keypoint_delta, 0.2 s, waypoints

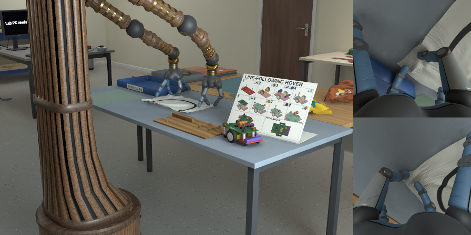R 213 670 2726, 0 100 0, -82 0 57, 24, tips 0 -23 177, 145 0 158, 0 21 177, -144 0 159. L -25 670 2995, 0 100 0, 64 0 -77, 40, tips 0 32 177, 145 0 159, 0 -28 177, -144 0 159. Base. Camera 1467, 0 27 96, 100 1 0

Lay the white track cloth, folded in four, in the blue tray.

R501501499510499492490499506t500496502i501500500m500505502r498500499 L498501502503499495495499504t500501501i501500499m500499501r499500499 B500500500
